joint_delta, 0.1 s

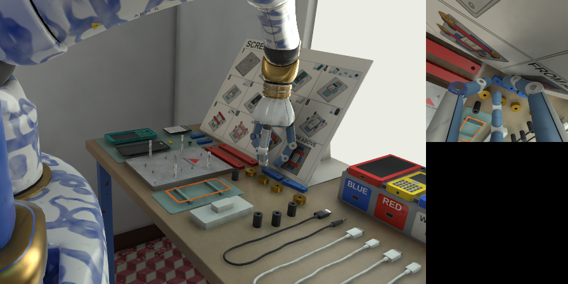R joints -82 -64 -130 80 -52 61 127, 251 -517 30, 0 0 -100, -97 -26 0, 24, tips 0 -20 147, 17 10 147, -17 10 146. Torso joints 526. Base. Camera -441 -117 359, 88 -33 -35, -33 -94 6

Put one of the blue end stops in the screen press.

R502497499505496490502499t500500500i500500500m500500500
